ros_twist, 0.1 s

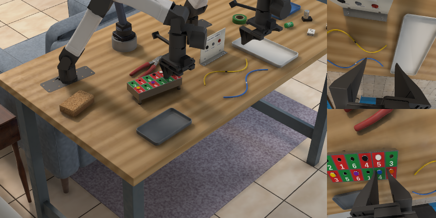R 337 -54 922, -2 2 -100, -4 100 2, 26. L 397 292 969, -2 -1 -100, -2 100 -1, 75. Camera 1553 -1090 1990, -61 51 -61, 64 77 1

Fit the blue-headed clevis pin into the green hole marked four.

right_twist: {linear: {x: -0.046, y: -0.038, z: 0.072}, angular: {x: -0.17, y: 0.21, z: 0.00}}
right_gripper: {position: 0.026}
left_twist: {linear: {x: 0.000, y: 0.000, z: 0.000}, angular: {x: 0.00, y: 0.00, z: 0.00}}
left_gripper: {position: 0.075}
